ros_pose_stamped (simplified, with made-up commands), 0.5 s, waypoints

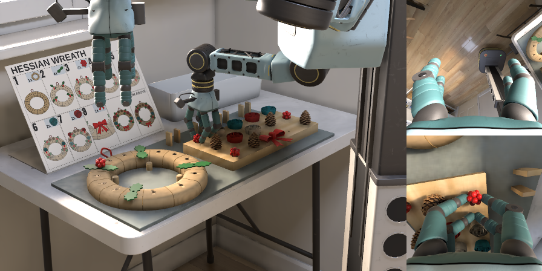R 261 -443 52, 0 0 -100, 58 -82 0, 19, tips 19 -17 130, 19 18 131, -19 6 128, -19 -6 127. L 428 306 442, 0 0 -100, 0 -100 0, 112, tips 19 66 131, 19 -66 131, -19 -66 131, -19 66 131. Base. Camera 341 1297 754, -4 -93 -37, -100 5 -1
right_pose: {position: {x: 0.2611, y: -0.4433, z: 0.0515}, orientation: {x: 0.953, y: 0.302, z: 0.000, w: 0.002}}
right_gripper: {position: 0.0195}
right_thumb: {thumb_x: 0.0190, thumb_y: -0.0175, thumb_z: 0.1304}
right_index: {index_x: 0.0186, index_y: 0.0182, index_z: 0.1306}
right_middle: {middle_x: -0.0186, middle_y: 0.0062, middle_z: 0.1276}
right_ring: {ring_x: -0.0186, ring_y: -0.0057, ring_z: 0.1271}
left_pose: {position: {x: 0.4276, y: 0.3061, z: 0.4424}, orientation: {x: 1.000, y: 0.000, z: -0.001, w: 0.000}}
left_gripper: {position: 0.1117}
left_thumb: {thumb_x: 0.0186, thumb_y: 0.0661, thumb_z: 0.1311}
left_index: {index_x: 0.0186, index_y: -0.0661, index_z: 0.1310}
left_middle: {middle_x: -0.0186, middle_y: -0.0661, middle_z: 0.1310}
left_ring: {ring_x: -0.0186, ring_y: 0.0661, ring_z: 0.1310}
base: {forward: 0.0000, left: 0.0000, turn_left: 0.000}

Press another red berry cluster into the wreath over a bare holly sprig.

right_pose: {position: {x: 0.2619, y: -0.4427, z: 0.0669}, orientation: {x: 0.953, y: 0.302, z: 0.000, w: 0.002}}
right_gripper: {position: 0.0034}
right_thumb: {thumb_x: 0.0190, thumb_y: 0.0087, thumb_z: 0.1167}
right_index: {index_x: 0.0186, index_y: -0.0210, index_z: 0.1055}
right_middle: {middle_x: -0.0186, middle_y: -0.0217, middle_z: 0.1079}
right_ring: {ring_x: -0.0186, ring_y: 0.0218, ring_z: 0.1073}
left_pose: {position: {x: 0.4274, y: 0.3063, z: 0.4425}, orientation: {x: 1.000, y: 0.000, z: -0.001, w: 0.001}}
